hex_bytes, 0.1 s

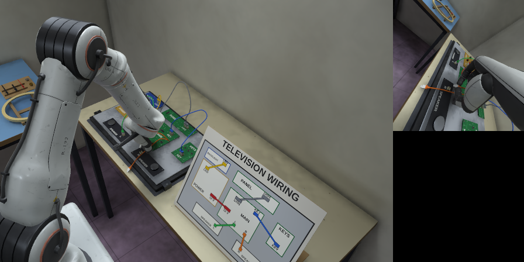R -192 906 922, 15 97 18, -52 -7 85, 0, tips 24 52 154, 26 79 157, 9 64 89, -14 61 79, -31 59 72. Base. Camera 967, 0 67 74, 100 0 0

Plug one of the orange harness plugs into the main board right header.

7E78017ED7E6760811FFF8008008007FF80E80F800800800800800800800800800800800800
